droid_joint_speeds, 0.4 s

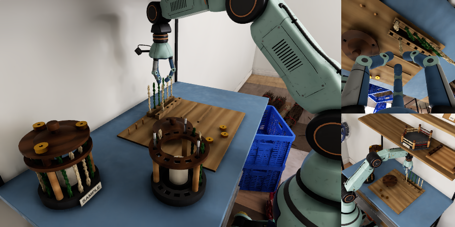R joints 15 28 63 3 78 74, 554 -145 983, 0 0 -100, 1 -100 0, 22, tips 0 -19 146, 16 10 146, -17 10 146. Torso joints 154. Base. Camera 103 558 1258, 44 -77 -47, -87 -50 0

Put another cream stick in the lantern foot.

[0.01, 0.01, -0.01, 0.00, 0.00, -0.01, 0.84, 0.000, 0.000, 0.000, 0.000, 0.000, 0.000, 0.000, 0.000, 0.000, 0.000, 0.000, 0.000, 0.000]
